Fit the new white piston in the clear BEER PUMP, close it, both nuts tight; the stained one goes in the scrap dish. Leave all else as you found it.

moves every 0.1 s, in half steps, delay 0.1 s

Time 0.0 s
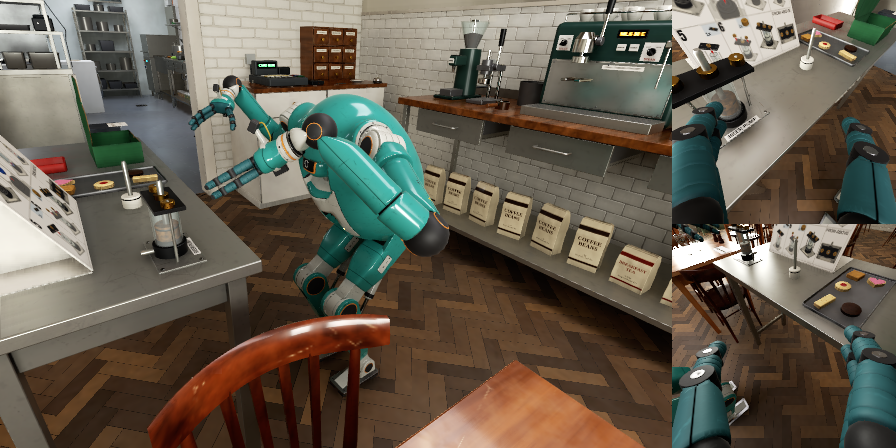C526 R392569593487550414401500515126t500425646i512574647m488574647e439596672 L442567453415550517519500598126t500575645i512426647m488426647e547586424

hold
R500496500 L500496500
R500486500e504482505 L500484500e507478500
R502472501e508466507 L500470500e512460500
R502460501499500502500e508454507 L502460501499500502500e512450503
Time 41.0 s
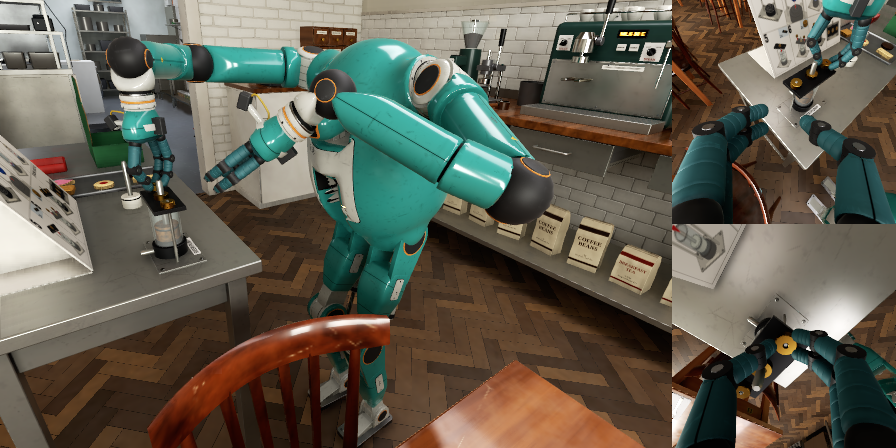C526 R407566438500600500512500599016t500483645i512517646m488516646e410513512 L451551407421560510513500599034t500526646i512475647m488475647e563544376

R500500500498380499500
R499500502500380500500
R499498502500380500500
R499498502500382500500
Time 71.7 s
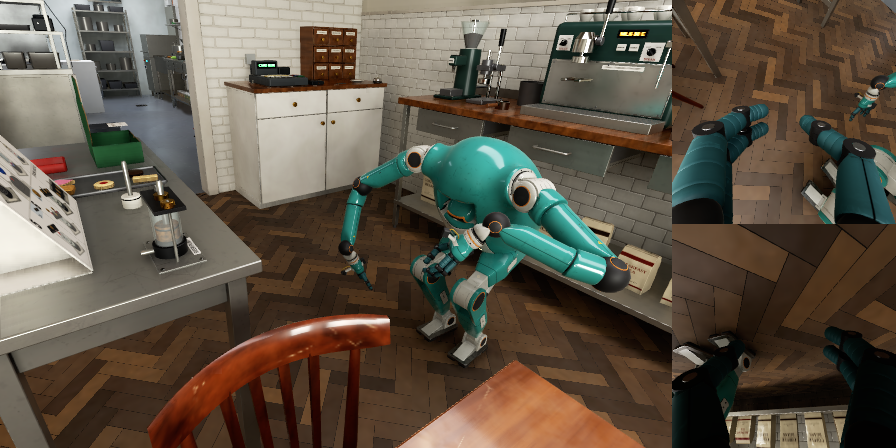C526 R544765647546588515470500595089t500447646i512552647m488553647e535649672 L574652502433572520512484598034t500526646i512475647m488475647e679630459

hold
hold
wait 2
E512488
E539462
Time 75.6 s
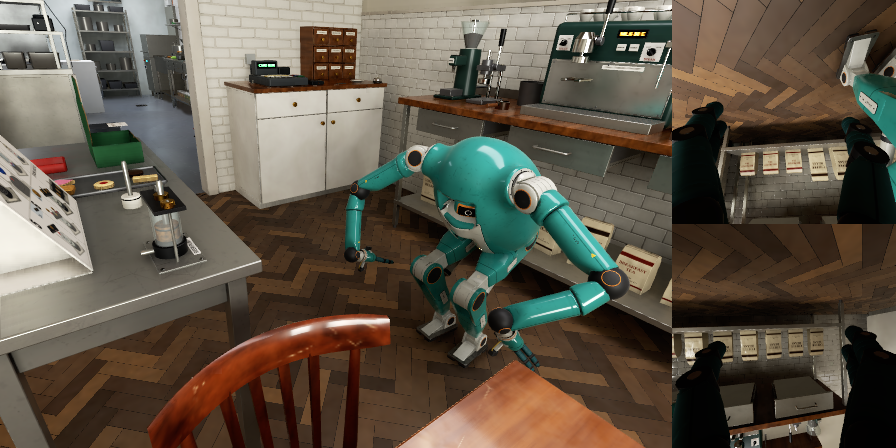C526 R561741667563541566428500569126t500425645i512574646m488574647e532651663 L656727491554576536453492588126t500575646i512426646m488426646e689643469

L589556509517492455500
L573546507514492463500
L552532506509494473500
L531520503504498483500e478514504
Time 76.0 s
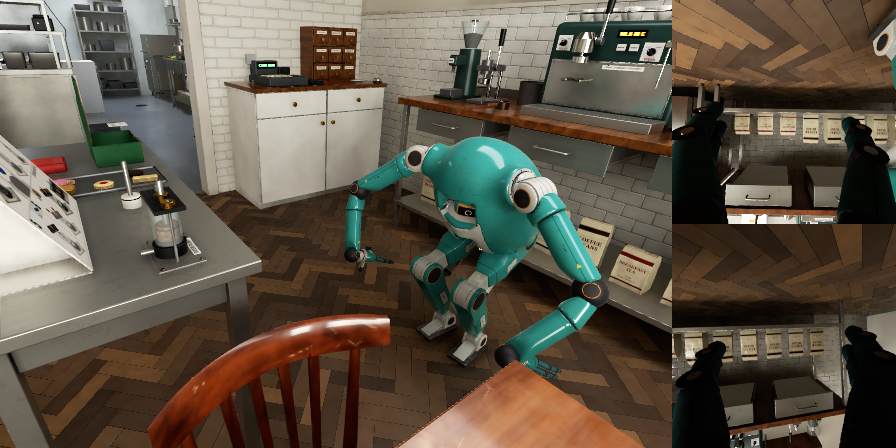C526 R561741667563541566428500569126t500425645i512574646m488574647e532651663 L676738494573547550444498583126t500575646i512426646m488426646e684656476

L515510501502500493500e485502495
hold
hold
hold
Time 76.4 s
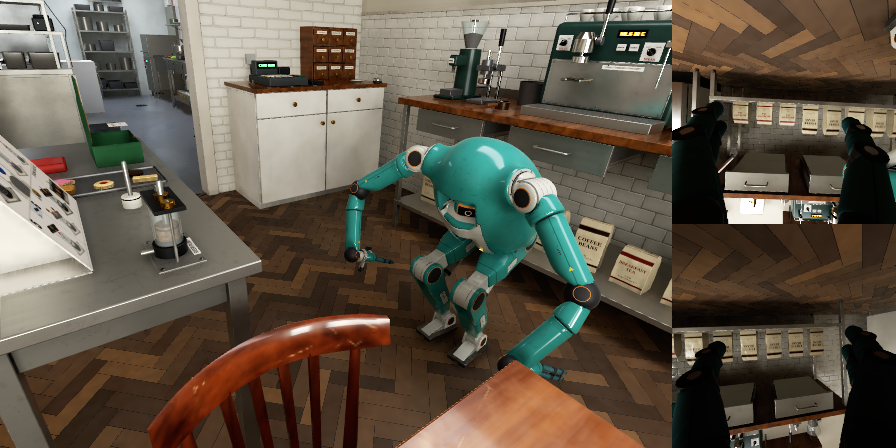C526 R561741667563541566428500569126t500425645i512574646m488574647e531651664 L680741494575540552443500582126t500575646i512426646m488426646e680658476

hold
E493500
E472500
E442500
E409500
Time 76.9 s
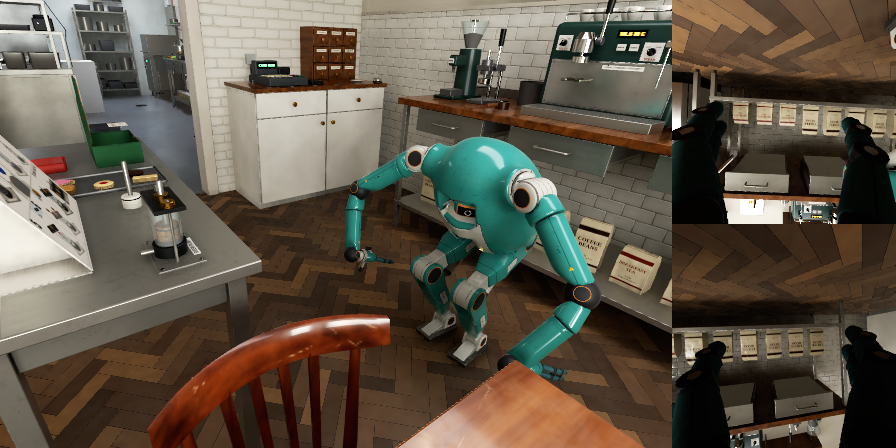C526 R561741667563541566428500569126t500425645i512574646m488574647e531651664 L680741494575541552443500582126t500575646i512426646m488426646e681658476

E380500
E361500
E352500
E356500
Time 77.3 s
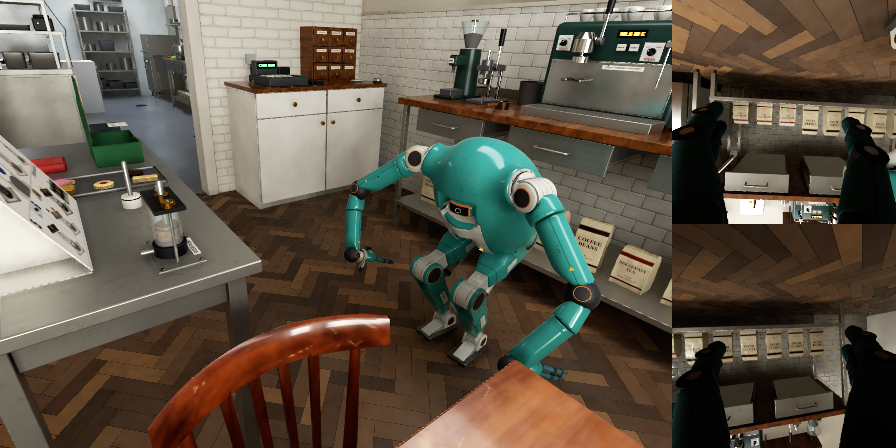C526 R561741667563541566428500569126t500425645i512574646m488574647e531651664 L680741494575541552443500582126t500575646i512426646m488426646e681658476

E370500
E396500
E430500
hold
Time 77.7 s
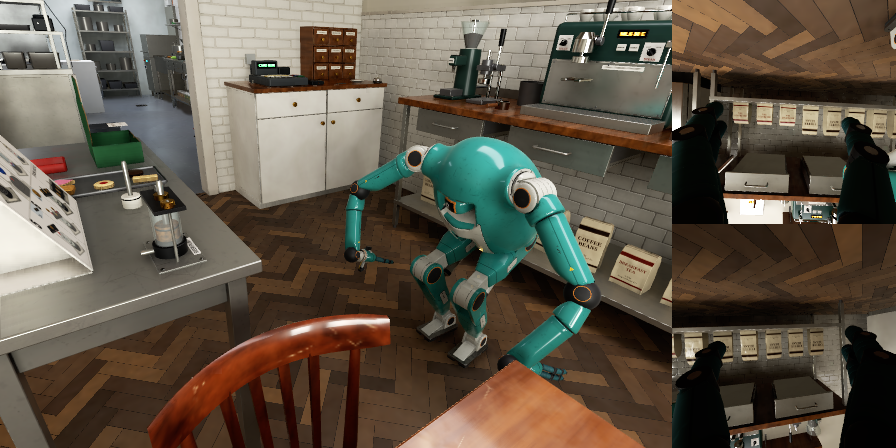C526 R561741667563541566428500569126t500425645i512574646m488574647e531651664 L680741494575541552443500582126t500575646i512426646m488426646e681658476

hold
hold
hold
hold
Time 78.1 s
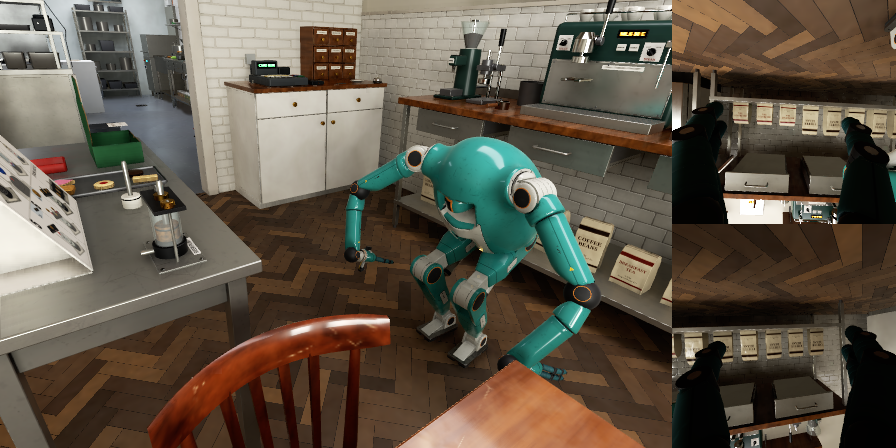C526 R561741667563541566428500569126t500425645i512574646m488574647e531651664 L680741494575541552443500582126t500575646i512426646m488426646e681658476

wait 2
R490498486498506504500 L484500496496496504500
R478496470496514510500 L464498490490490508500
R462496450492522518500 L440496482484484512500
R450496434490528524500 L420496477480478516500
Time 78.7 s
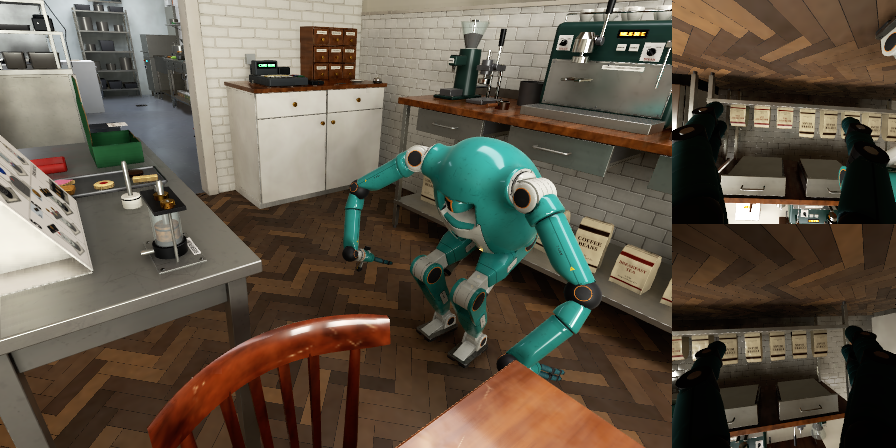C526 R558741664564545562431499572126t500425645i512574646m488574647e531650664 L677741493572545553440501580126t500575646i512426646m488426646e680657476

R437492420488534530500 L402494473476474520500
R431492409486538534500 L390492471472472522500
R431492405484540536500 L384492469470470524500
R431492405484542536500 L386494469470470524500
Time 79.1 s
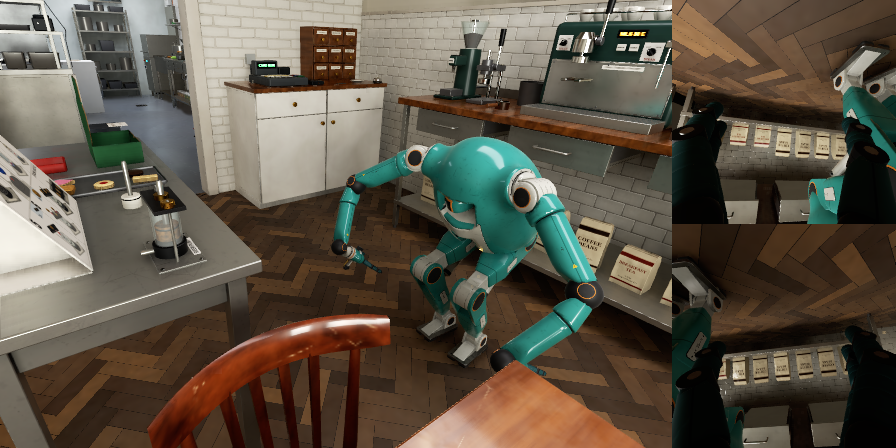C526 R546740647565563541452493587126t500425645i512574646m488574647e527644664 L656740488555563555426506567126t500575646i512426646m488426646e678654472

R431492405486542534500 L388494471472470524500
R435494408486540532500 L390494471472470522500
R443494420486534530500 L402496475476472520500e488506502
R452494434488528526500 L418496479480478518500e490508504
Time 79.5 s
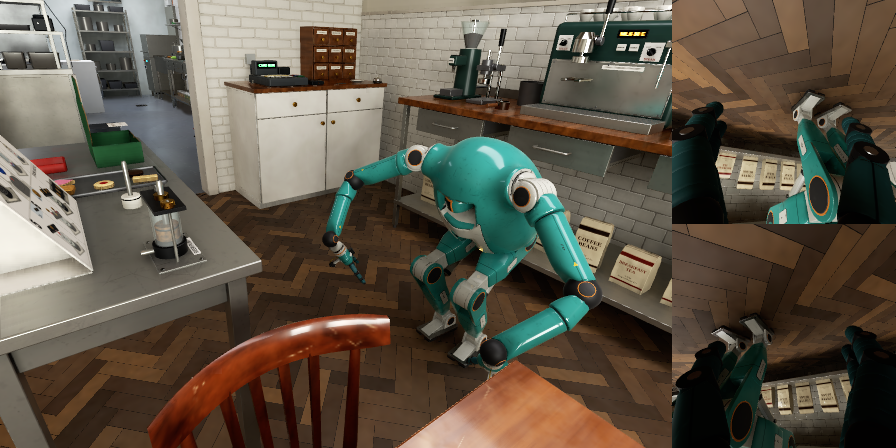C526 R531739625555582514482495598126t500425645i512574646m488574647e524640665 L631739481531582548412504548126t500575646i512426646m488426646e675652470

R466496454492520518500 L442498486484486514500
R478498470496512510500 L464498492490490508500
R490500486498506506500
R498500496 L496500498
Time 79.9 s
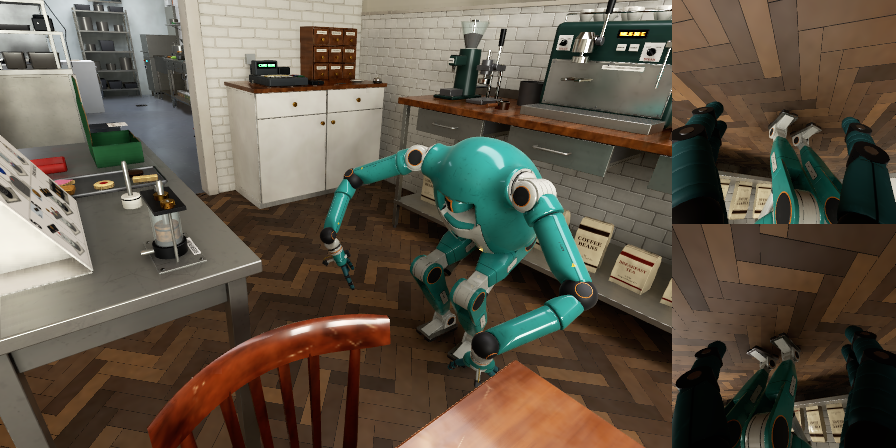C526 R522738614544590501498500600126t500425645i512574646m488574647e524638665 L617738478516590541407501536126t500575646i512426646m488426646e673653471

hold
hold
hold
R500498500 L500498500
R500492500e502492500 L500492500e500488500
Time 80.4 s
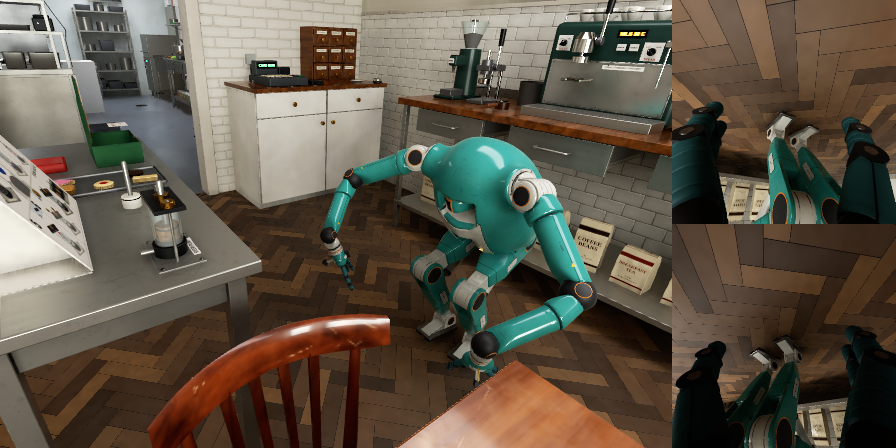C526 R522738613543590500499500600126t500425645i512574646m488574647e524638665 L616738477516590541407500536126t500575646i512426646m488426646e673653471

R498484500e504484500 L500484500e500476498
R498476500e506478500 L500476498498500502500e498468498
R500470498e508472500 L500470500e498464500
R500462498e508466500 L498462500e496456502
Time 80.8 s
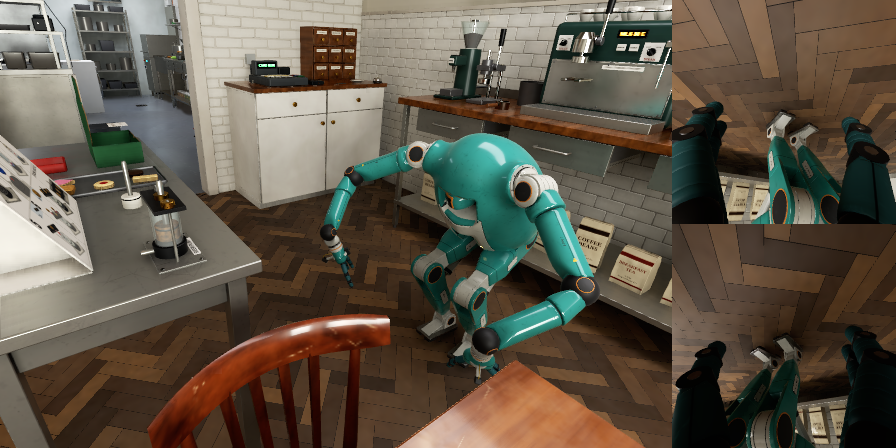C526 R522734613543590500499500600126t500425645i512574646m488574647e524635665 L616734477515590540407500536126t500575646i512426646m488426646e673649470

R500456500e508460502 L498456500e496452502
R498450500498500500500e508456504 L498448500e498450500
R500450500e508456504 L500450500e500450500
R500456500500500500500e508460500 L500456500e498454502
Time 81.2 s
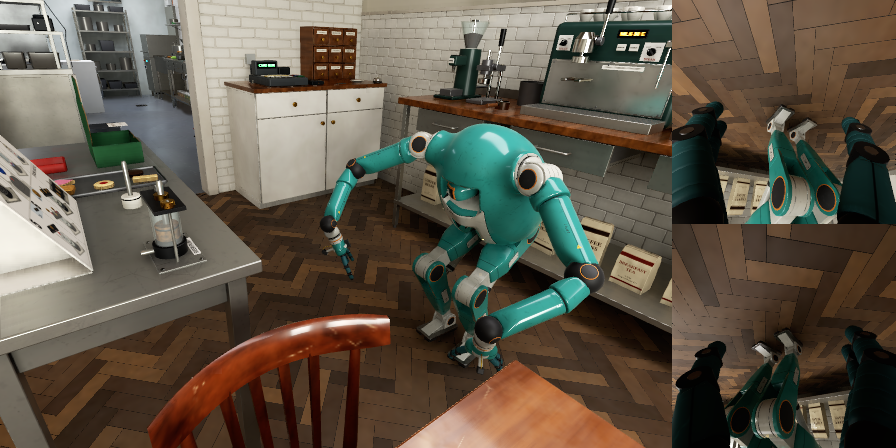C526 R521723613543590499499501600126t500425645i512574646m488574647e526627665 L616723477515590540407500536126t500575646i512426646m488426646e672639470

R500458500e506462498 L500458500e498456502
R500458500e506462500 L500460500e498458502
R500462500e506464498 L500462500e498460502
R500462500e504464498 L500462500e498460502
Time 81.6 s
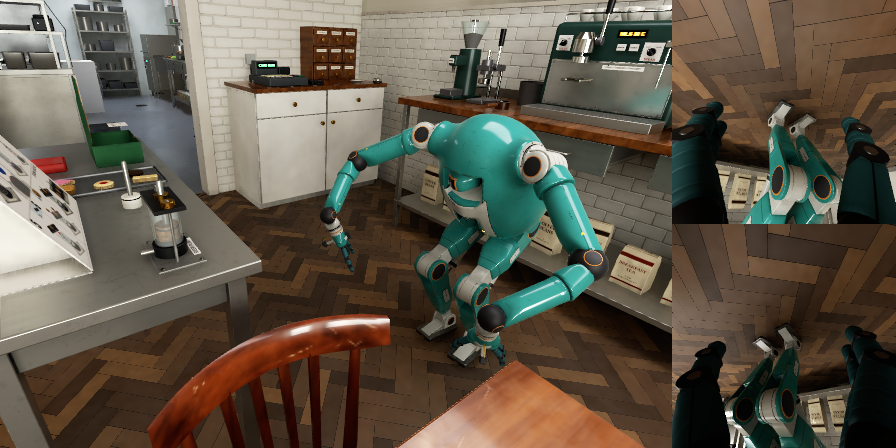C526 R521714613543590499499501600126t500425645i512574646m488574647e527618665 L616714477515590540407500536126t500575646i512426646m488426646e672629470

R500462500e504462498 L500462500e498460502
R500460500e504462500 L500460500e498458502
R500460498e504462500 L500460500e498458502
R498460500e504462500 L500460500e498460502
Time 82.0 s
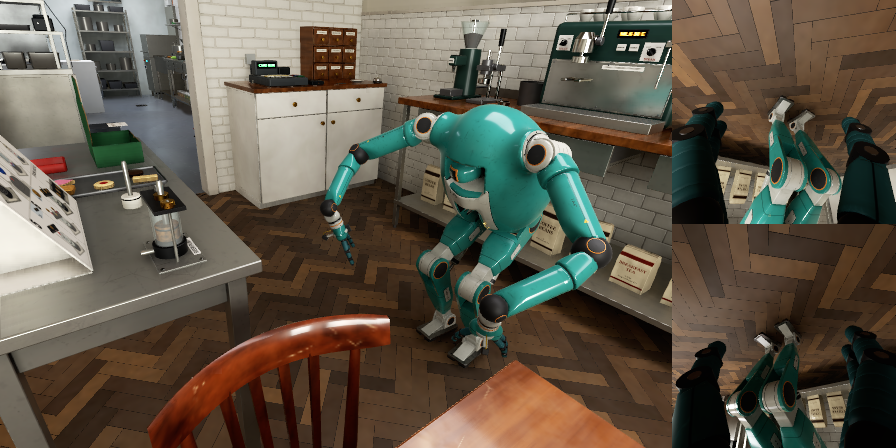C526 R521705613543590499499501600126t500425645i512574646m488574647e528610665 L616706477515590540407500536126t500575646i512426646m488426646e672620471

R500462500e504464500 L500462500e498462502
R500460500e504464500 L500460500e498460502
R500458500e504460500 L500456500e498456500
R498458498e504460500 L500458500e498456502
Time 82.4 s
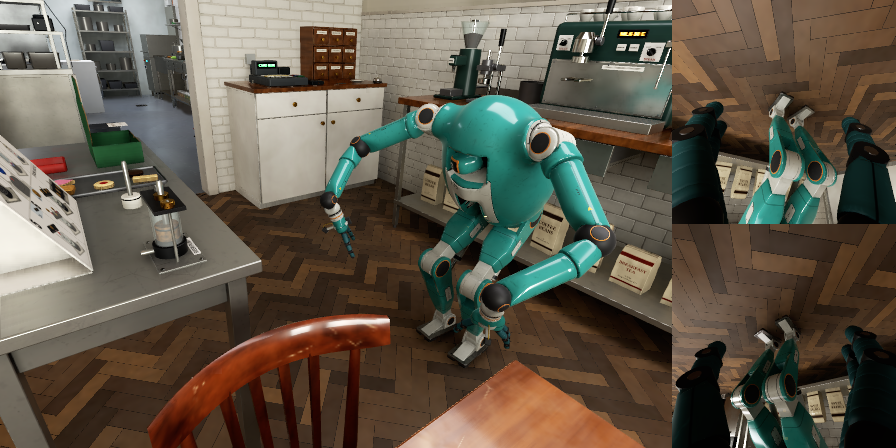C526 R521697613543590500499501600126t500425645i512574646m488574647e529602665 L615697477515590540407500536126t500575646i512426646m488426646e672611471

R498456498e504458500 L498458498e498456502
R498458500500500502500e504460500 L498458500e498458502
R500460500e504460500 L498458500e498458504
R500458498e506460498 L500458500e498458504
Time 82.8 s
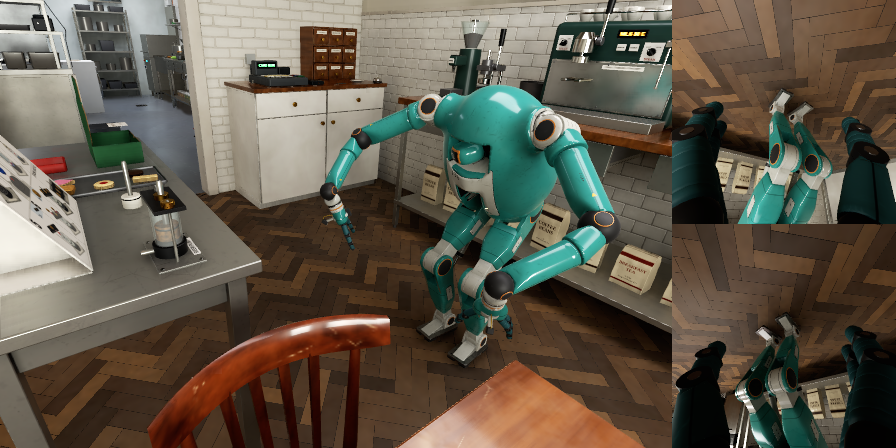C526 R521687613542591499499501600126t500425645i512574646m488574647e530593665 L615687477515590540407500536126t500575646i512426646m488426646e671602471

R498454498e506458498 L498456498500500502500e498454504
R498456500e506456496 L498456498e498452504
R500458500e506458496 L500458500e496454506
R500458500e508458496 L500458500e496454508
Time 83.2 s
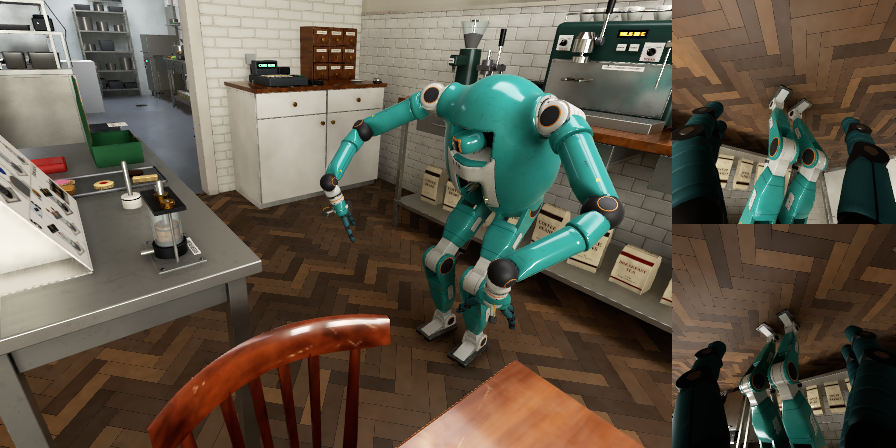C526 R521678612542591499499501600126t500425645i512574646m488574647e531584664 L615678476514591540407499536126t500575646i512426646m488426646e671592472

R498460500e510460494 L500460500e494456510
R498460498e510460492 L498458500e492456510
R500460500e512458492 L500460500e494456512
R500458500498500500500e514458492 L500460500e492454514
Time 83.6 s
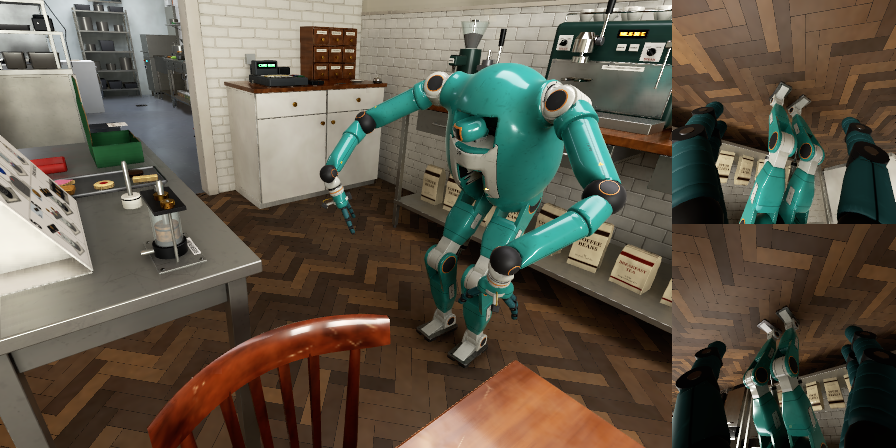C526 R520669612542591499499501600126t500425645i512574646m488574647e533575662 L615669476514591540407499536126t500575646i512426646m488426646e670582474

R500460500e516460490 L500460500e490454516
R502464500e518462486 L500462500e490454520
R504470502502500500500e522466480 L502472502e486460524
R504476502e528472474 L504478504e482464532
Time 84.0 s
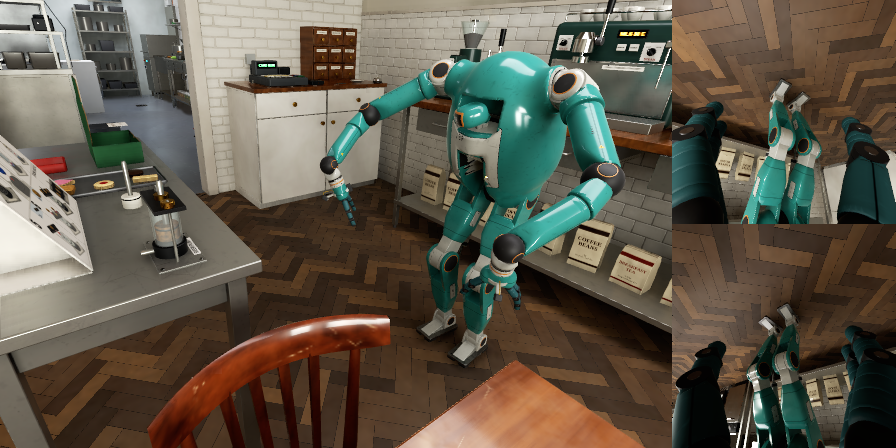C526 R520660612542591499499502600126t500425645i512574646m488574647e536566660 L615660476514591540407499535126t500575646i512426646m488426646e668572477

R506486504502500498500e524482476 L506486504500500498500e482474528
R506496504e514492484 L506496504e488486516
R508506506502500498500 L508506506502500496500
R500500500 L502500500
